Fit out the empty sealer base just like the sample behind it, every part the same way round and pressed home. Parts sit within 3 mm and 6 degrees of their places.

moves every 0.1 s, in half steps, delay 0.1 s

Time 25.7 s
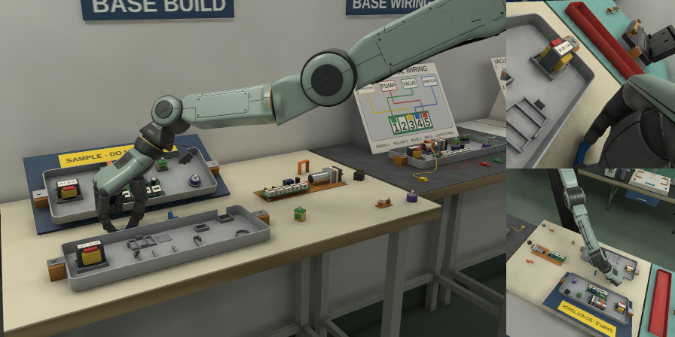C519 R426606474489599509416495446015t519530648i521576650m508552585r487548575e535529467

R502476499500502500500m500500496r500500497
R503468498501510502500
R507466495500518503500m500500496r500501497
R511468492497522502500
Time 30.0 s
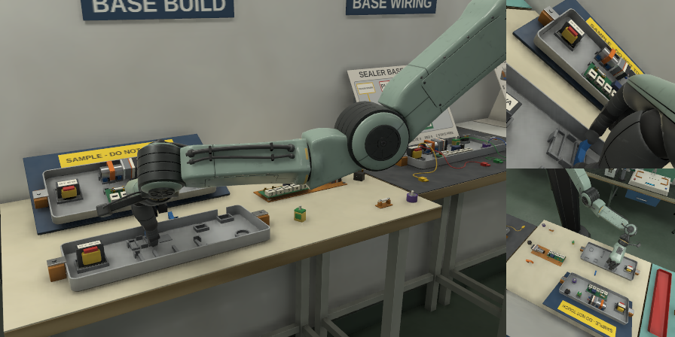C519 R445604460499595530458472586015t519531648i521577650m508554576r487552568e547549431

Rt501505499i501495499
Rt500499500i500501500
hold
Rt500499500
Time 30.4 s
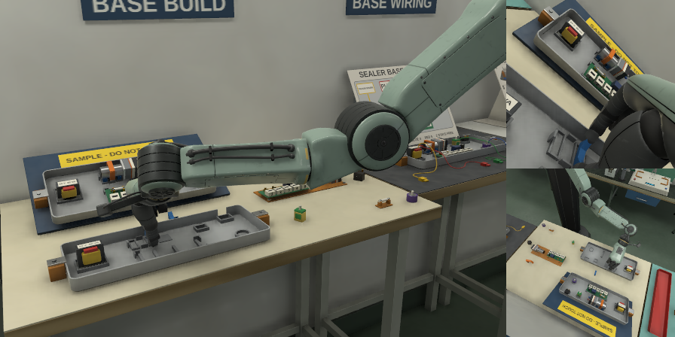C519 R445604460499595531458472586017t519530648i521579650m508554576r487552568e547549431

Rt500499500i500500499
Rt500497500i500501500
Rt500494500i499506500m500499503r500499502
Rt501493500i499507500m500499507r500498506
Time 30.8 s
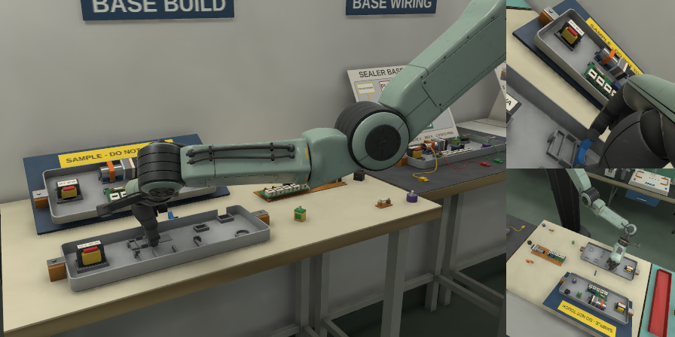C519 R445604460499595531458472586018t519529648i520580650m508554576r487552568e547549431

Rt501493501i499508500m500498509r500499506
Ri499508500m500499508r500499507
R500506503t501495501i499508501m500500503r500499506
R501510502i499508501m500500503r500499505
